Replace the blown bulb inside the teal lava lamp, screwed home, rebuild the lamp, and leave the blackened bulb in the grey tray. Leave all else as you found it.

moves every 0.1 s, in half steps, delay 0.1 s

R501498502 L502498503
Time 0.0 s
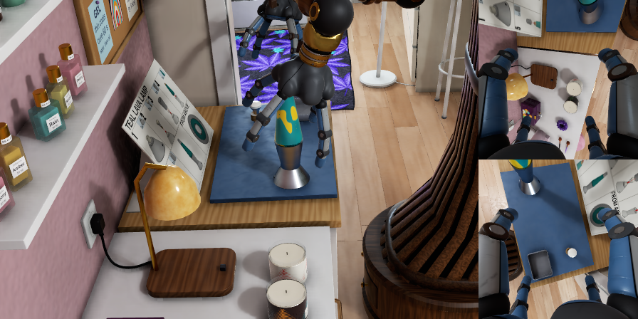C531 R510684694477589461450523583195t500390679i609500679m500609679r391500679e621659739 L508665548463592513567517572196t500610679i610500679m500390679r390500679e513582639

R502498506 L501498504
R503500510500502500500 L495498511 B499501503
R500500517 L489498518500502500500 B498502506
R499498523500502500500 L483498525500504500500 B497503508
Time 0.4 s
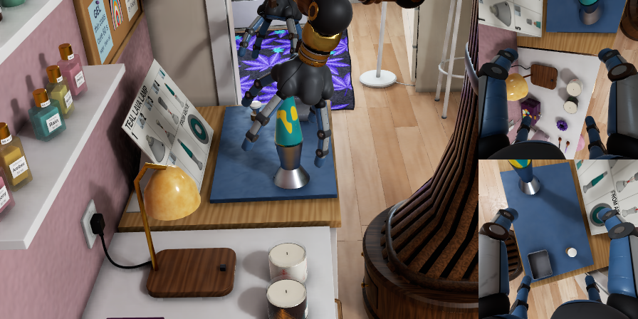C531 R509684694477589461450523583195t500390679i609500679m500609679r391500679e621659739 L508665548463592513567517572196t500610679i610500679m500390679r390500679e513582639

R498498531500504500500 L478496531500504500500 B496504510
R498498538500506500500 L471496539500506500500 B494506512
R498498544500506500500 L468498544500506500500e504488542 B493506515
R496498548501506502500 L462498550500506503500e504486546 B493507517
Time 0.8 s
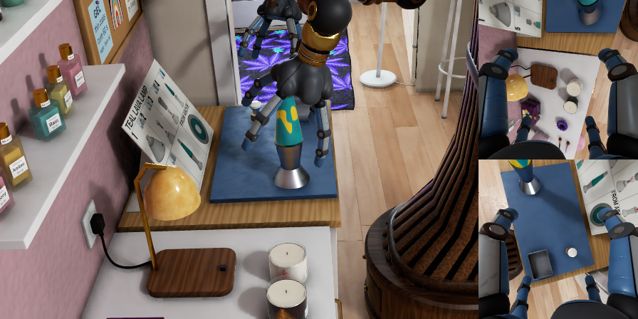C531 R510684695478589461450524583195t500390679i609500679m500609679r391500679e622660737 L508665548463592513568517572196t500610679i610500679m500390679r390500679e517582640

R495498554501508502500 L459496555500508503500e506488552 B493507518
R494498559500508500500 L454498559500508500500e509488556 B492508519
R493498562500508500500 L452498563500508500500e510488557 B491508521
R495500564500508500500 L450496567500510500500e511488559 B491509522
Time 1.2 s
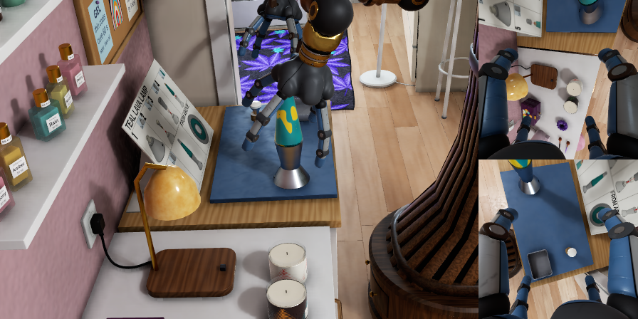C531 R509684695477589461450523583195t500390679i609500679m500609679r391500679e622660734 L508665548463592513567517572196t500610679i610500679m500390679r390500679e523579640

R494500566500510500500 L448496568500510500500e511486559 B491509523
R493498565500510500500 L445498567500508500500 B491509523
R493500565500510500500 L447500566500508500500 B490509523
R493500568500508500500 L450498567500510500500 B490510523
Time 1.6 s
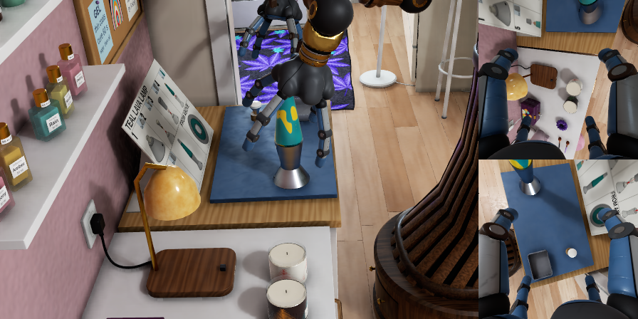C531 R510684694477589461450524583195t500390679i609500679m500609679r391500679e623660728 L508665548463592513567517572196t500610679i610500679m500390679r390500679e534575640

R495498564500508500500 L451496566501510502500e511486549 B491509522
R494498559501508502500 L451496561501508502500e510484545 B492508521
R493500558501508502500 L454498559500508500500e512490543 B492508520
R495500554500508500500 L459500555500508500500e510492537 B492508519
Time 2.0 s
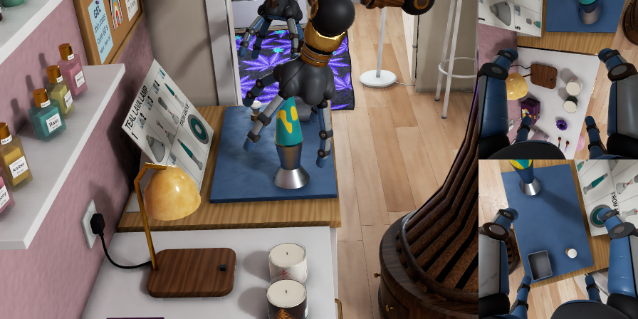C531 R510684694477589461449523583195t500390679i609500679m500609679r391500679e623660724 L509665547463592513567517572196t500610679i610500679m500390679r390500679e542573638

R496498548502508499500 L461498548500506500500 B493507517
R495496541502506499500 L466498542498506501500 B494506515
R496498535500504500500 L472498536 B495505513
R497500530500504500500 L477498529501504502500 B496504510
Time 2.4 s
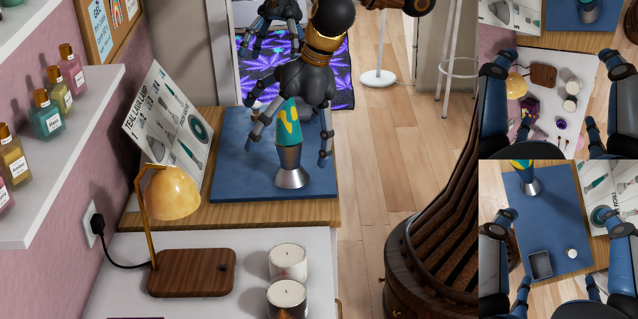C531 R510684693478589461449523583195t500390679i609500679m500609679r391500679e622660720 L509665547463592512567517573196t500610679i610500679m500390679r390500679e549572638

R499500523500504500500 L483498525 B497503508
R499498516 L489498515500502500500 B498502506
R502498509 L494498509 B499501503
hold
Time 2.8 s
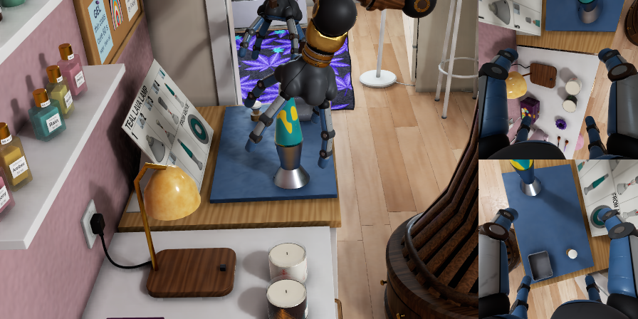C531 R510684693478589461449524583195t500390679i609500679m500609679r391500679e622660719 L510665547463592513567517573196t500610679i610500679m500390679r390500679e551571637

hold
hold
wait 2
Li506500498r494500498
Li516500493r484500493
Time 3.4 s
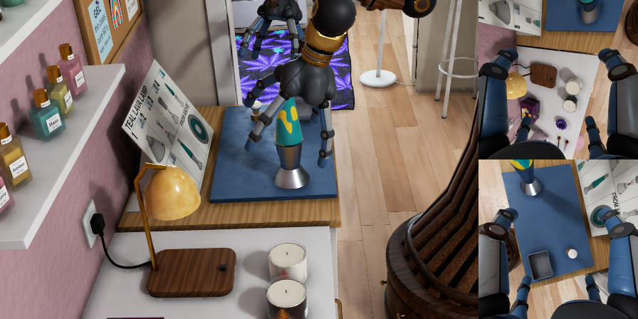C531 R510684693478589461449524583195t500390679i609500679m500609679r391500679e623660719 L509665547463592513567517573196t500610679i610500679m500390679r390500679e551571637

Li526500486r474500486
Li528500483r472500483
hold
Li512500491r489500491
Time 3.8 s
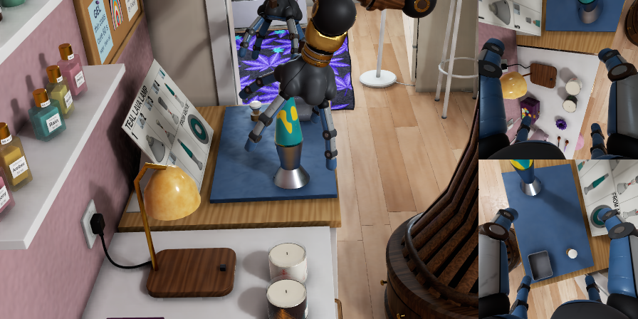C531 R510684693478589461449523583195t500390679i609500679m500609679r391500679e623660719 L509665547463592513567517573196t500610679i634500667m500390679r365500667e551571637

hold
Lr497500497
Lr497500497
Lr497500497e510534503
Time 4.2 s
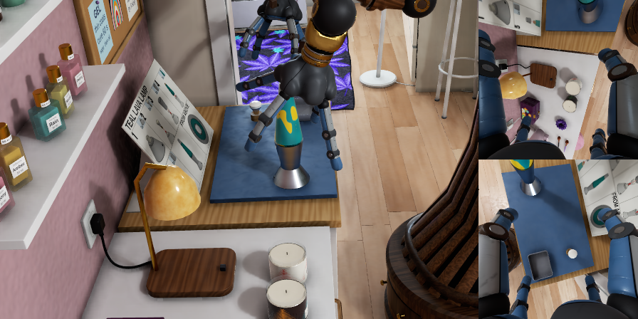C531 R510684693478589461449523583195t500390679i609500679m500609679r391500679e622660719 L509665547463592513567517573196t500610679i645500659m500390679r358500661e551571637

Lr497500497e520564510
Lr497500497e525576507
Lr497500497e528578504
Le529576499
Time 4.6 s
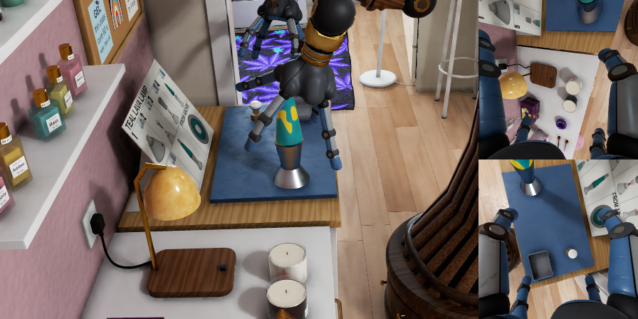C531 R510684693478589461449524583195t500390679i609500679m500609679r391500679e623660719 L509665547463592513567517573196t500610679i644500659m500390679r359500662e555582639

Lr497500497e529572496
Lr497500497e531570492
Lr497500497e532568489
Le532566486
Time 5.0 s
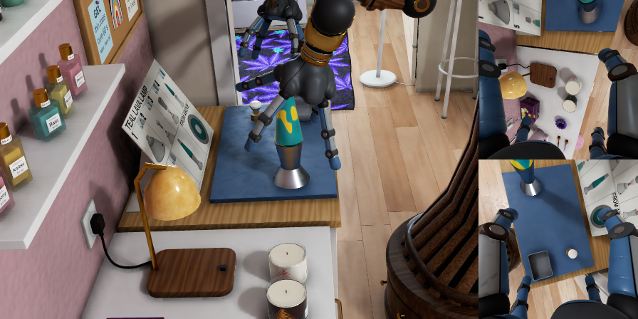C531 R510684693478589461449524583195t500390679i609500679m500609679r391500679e622660719 L509665547463592512567517573196t500610679i644500659m500390679r362500664e561598639

Lr495500496e534566482
Lr494500495e535562480
Le534560475
Lr495500496e534558472
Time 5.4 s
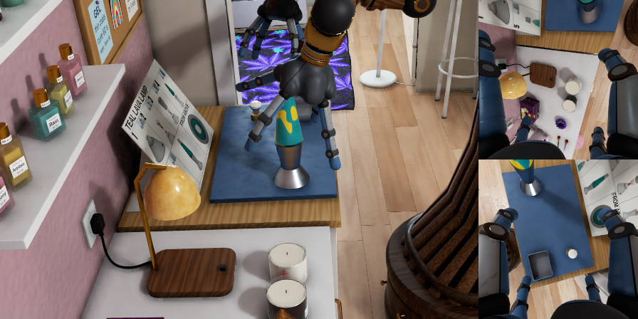C531 R510684693478589461449524583195t500390679i609500679m500609679r391500679e622660719 L509665547463592512567517573196t500610679i644500659m500390679r361500663e569612636

Lr495500496e536554471
Lr495500496e535550470
Lr497500497e535548467
Le536544464
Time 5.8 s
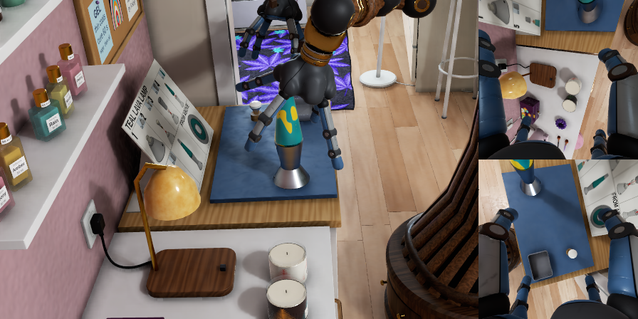C531 R510684693478589461449524583195t500390679i609500679m500609679r391500679e622660719 L509665547463592512567517573196t500610679i644500659m500390679r356500659e579627629

Le534542462
Le533540464
Le532536462
Le532532462
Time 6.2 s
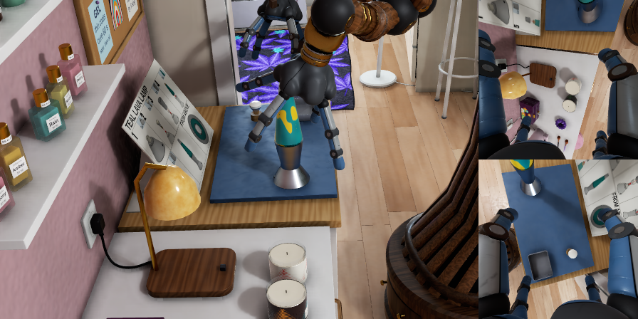C531 R510684693478589461449524583195t500390679i609500679m500609679r391500679e622660719 L509665547463592512567517573196t500610679i644500659m500390679r354500658e587636621

Le532530462
Le530528460
Le529524461
Le527522463
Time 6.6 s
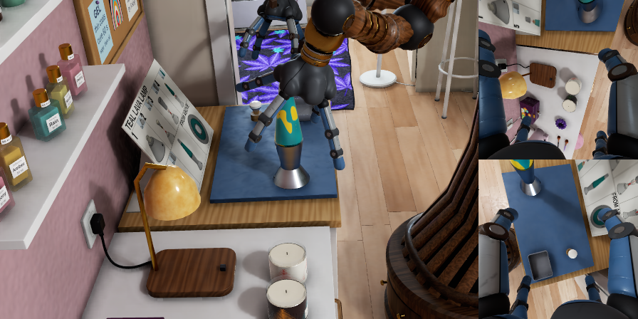C531 R510684693478589461449524583195t500390679i609500679m500609679r391500679e622660719 L509665547463592512567517573196t500610679i644500659m500390679r354500658e594643613

Le526520464
Le524516462
Le523514463
Le522514466
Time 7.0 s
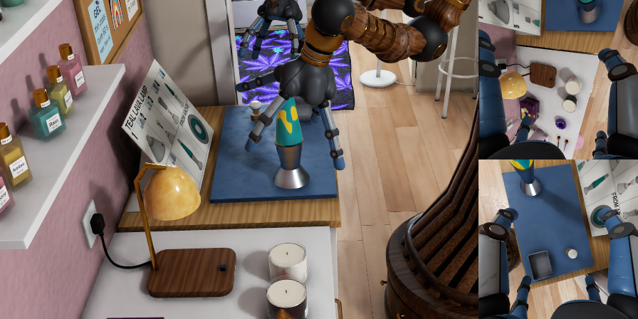C531 R510684693478589461449524583195t500390679i609500679m500609679r391500679e622660719 L509665547463592512567517573196t500610679i644500659m500390679r354500658e600647605

Le521512467
Le519510469
Le518508470
Le512506476
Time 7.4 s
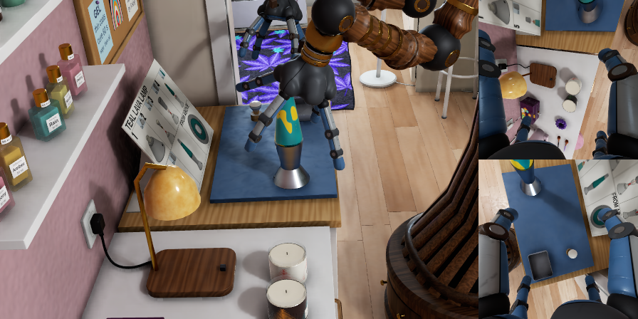C531 R510684693478589461449523583195t500390679i609500679m500609679r391500679e622660719 L509665547463592512567517573196t500610679i644500659m500390679r354500658e604649599

hold
hold
R500502497499498506500t500502500i499500500m500499500r501500500 L507498510501498502500t500498500m500502500
R497506490497496510500t500507500i493500500m500493500r507500500 L513498518504496505500t500492500m500507500
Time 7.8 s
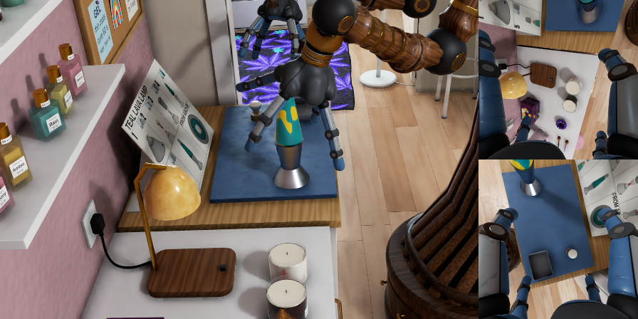C531 R510684693477589461449523583195t500390679i609500679m500609679r391500679e623660719 L509665547463592513566517573196t500610679i644500659m500390679r354500658e607650597

R493512480494492519500t500512500i488500500m500488500r512500500 L521496532506494508500t500488500m500512500
R489518468492488530500t500511500i489500500m500489500r511500500 L528496549508492511500t500489500m500511500
R486528458494484542500t500508500i489500500m500489500r511500500 L540496565511490515500t500492500m500511500
R483530450493482548500t500505500i489500500m500489500r511500500 L547496577515488517500t500495500m500511500
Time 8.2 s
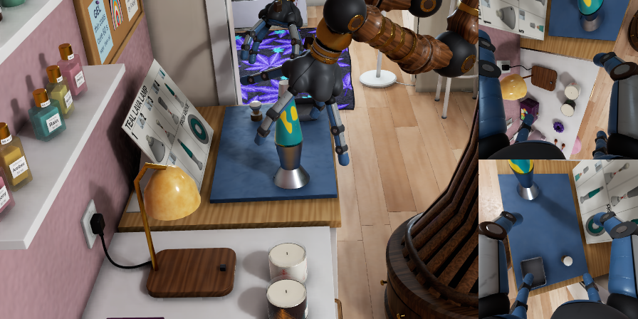C531 R507687687466583455439517578174t500403679i597500679m500597679r403500679e632661723 L514664555456589515561518577174t500596679i644500659m500403679r354500658e620656600

R484528455494486546500t500504500i489500500m500489500r511500500 L549496583517486517500t500495500m500511500
R487524462495490541500t500506500i489500500m500489500r511500500 L549496583519486519500t500494500m500511500
R491518474497494530500t500507500i489500500m500489500r511500500 L549496583519488519500t500493500m500511500
R495510484499496518500t500508500i489500500m500489500r511500500 L550498585520490520500t500492500m500511500
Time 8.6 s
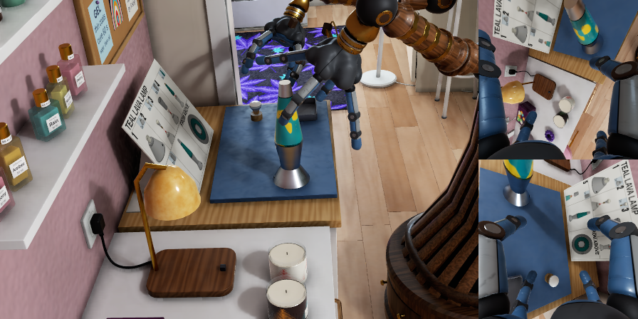C531 R503692679449569449429500571157t500409679i585500679m500585679r415500679e641661727 L523663572445581518551516585156t500590679i644500659m500415679r354500658e641660599

R498504491498498511500t500509500i489500500m500489500r511500500 L550498588521490519500t500492500m500511500e641496479
Rt500509500i489500500m500489500r511500500 L552498588521488519500t500492500m500512500e637486484
Rt500509500i488500500m500488500r512500500 L548500586521488519500t500492500m500512500
R501500502500500500500t500509500i490500500m500490500r510500500 L539504583521492519500t500492500m500512500
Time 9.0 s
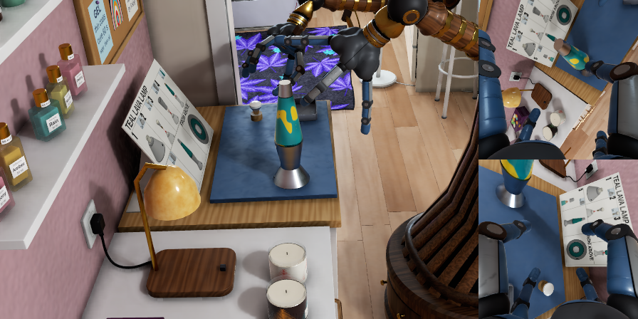C531 R502694676444564447428494570129t500421679i570500679m500570679r430500679e644661729 L534662593431569523539508592129t500579679i644500659m500430679r354500658e678658593

Rt500509500i495500500m500495500r505500500 L513512565519494516500t500492500m500512500
Rt500511500i497500500m500497500r503500500 L486524542514496512500t500492500m500512500
Rt500501499i497500499m500497499r503500499 L475526523508498507500t500489500m500505500
Rt500507498i485500497m500485497r515500497 L475520511505498504500t500488500m500505500
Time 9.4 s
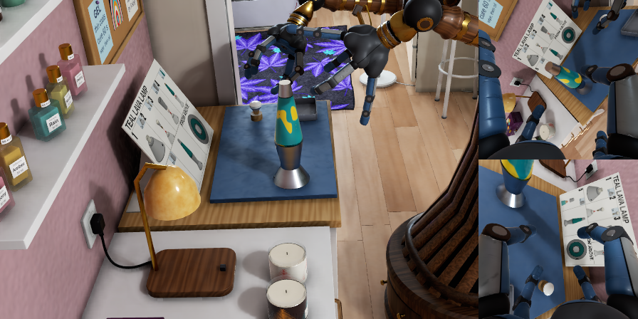C531 R502694676444564447428494570112t500432679i563500679m500563679r437500679e643661728 L535665605424559527534501594108t500570679i644500659m500443679r354500658e687656593

Rt500504500i499500500m500499500r501500500 L486510505t500488500m500502500
Rt500507500i494500499m500494499r506500499 Lt500498499m500505499
Rt500502501i507500501m500507501r493500501 Lt500492498i499500501m500515496r504500504
Lt500495500i502500498m500500499r499500500
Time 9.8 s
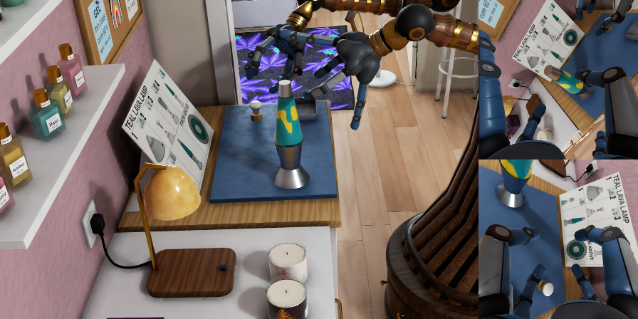C531 R501694676444564447428495570098t500439679i556500678m500556678r444500678e643661729 L532667606423557528533500594090t500558679i644500659m500449679r354500658e686657593

Lt500492499i500500499m500506498r502500502
Lt500499501i502500498m500492502r499500499
Li504500496r499500499
Lt500502501i505500496
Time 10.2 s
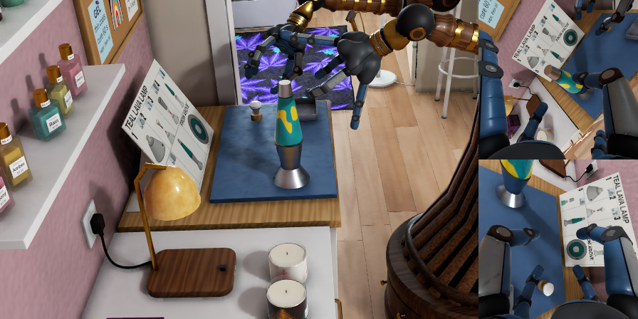C531 R502694676444564447428495570103t500438679i561500679m500561679r439500679e643661729 L532667606423557528533500594080t500551678i642500661m500451678r356500659e686657593

Li505500496r498500498
Li503500497
R503498500 L503498500
R504496499 L504496499r497500497
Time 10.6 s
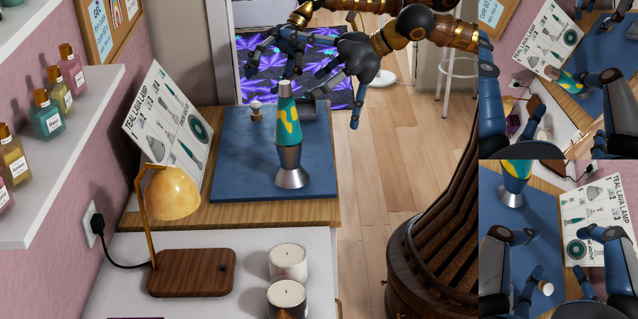C531 R502694676444564447428494570103t500438679i561500679m500561679r439500679e643661729 L532667606423557528533500594086t500553679i646500658m500448679r356500660e686657593

Li503500497
L503498500
hold
hold
L495504506t500495500i502500498m500504500r498500498
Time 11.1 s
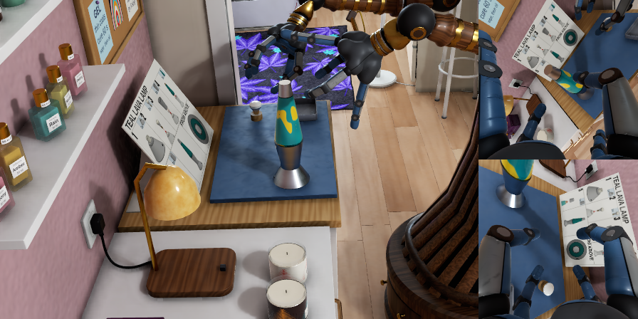C531 R502694676444564448428494570103t500438679i561500679m500561679r439500679e644661729 L532667606423557527533500594086t500553679i644500660m500447679r356500660e686656593

L485512511m500505500
L472524516t500494500
L461532521t500495500i503500497m500505500r497500497
L456534525t500495500m500505500
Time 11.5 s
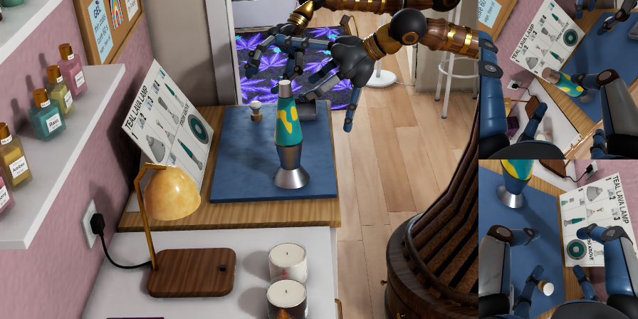C531 R502694676444564448428494570103t500438679i561500679m500561679r439500679e644661729 L527671609423557528533500594075t500547679i642500661m500452679r358500661e683657594

L458534524t500495500m500505500
L461528518t500495500m500505500
L468524514t500495500m500505500
L480518510t500495500m500505500
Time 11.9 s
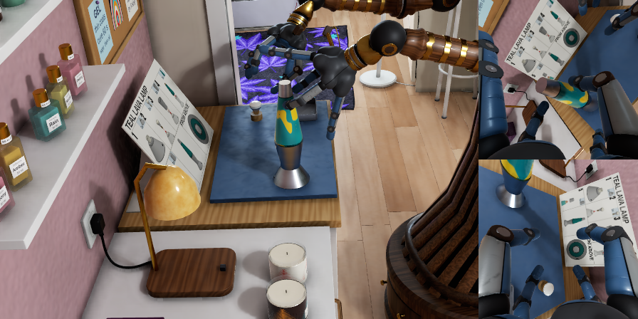C531 R502694676444564448428494570103t500438679i561500679m500561679r439500679e644661729 L517678613423557528533500594063t500540679i642500661m500458679r358500661e675659595

L488508507t500495500m500505500
L497502502t500495500m500505500
Lt500495500m500505500
Lt500495500m500505500
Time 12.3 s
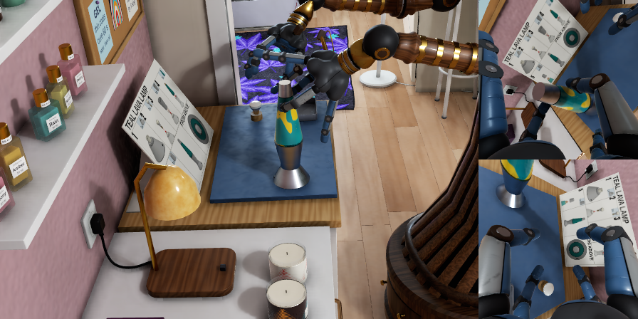C531 R502694676444564447428495570103t500438679i561500679m500561679r439500679e644661729 L515681614423557528533500594049t500533679i642500661m500464679r358500661e672660596

Lt500495500m500505500
Lt500495500m500505500
Lt500495500m500500499
Lt500499499m500502499
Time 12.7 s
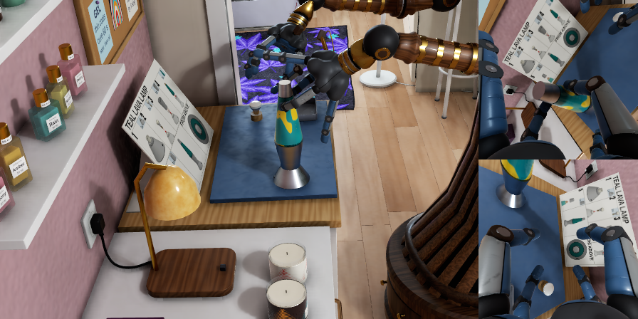C531 R502694676444564447428495570103t500438679i561500679m500561679r439500679e644661729 L515680614423557527533500594041t500527680i642500661m500467679r358500661e672660596

Lt500491495i502500498m500515493r498500498
Lt500483490i499500501m500529485r501500501
Lt500476486i495500504m500537479r505500504
Li493500505m500535480r507500505
Li492500506r508500506
